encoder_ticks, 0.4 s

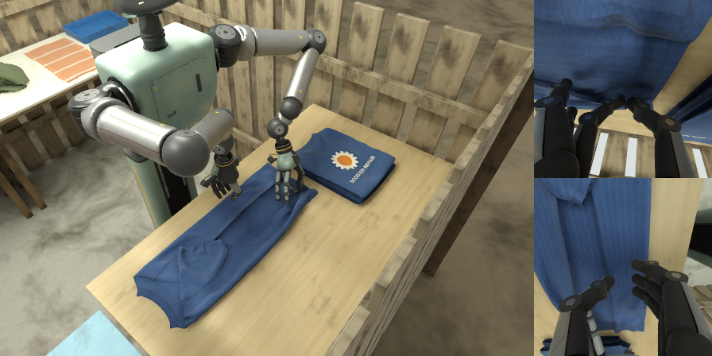R joints 100 2 -112 130 -68 -6 35, 278 -3 103, 0 0 -100, -100 0 0, 24, tips 0 -22 145, 23 20 147, 0 20 146, -23 20 146. L joints 70 67 -112 135 -28 -52 34, 409 215 39, 50 -14 -86, 8 99 -11, 0, tips 0 14 145, 23 -78 145, 0 -3 147, -23 -77 145. Torso joints 762. Base. Camera 931 -552 1056, -45 52 -72, 77 64 -2
3181,2075,776,3533,1279,1978,2447,24,0,-22,145,23,20,147,0,20,146,-23,20,146,2839,2812,772,3585,1724,1458,2435,0,0,14,145,23,-78,145,0,-3,147,-23,-77,145,762,0,0,2048

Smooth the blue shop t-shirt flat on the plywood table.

3181,2075,776,3532,1279,1978,2447,24,0,-22,145,23,20,147,0,20,146,-23,20,147,2844,2810,777,3581,1712,1464,2445,0,0,-17,127,23,-78,145,0,37,113,-23,-78,145,762,0,0,2048
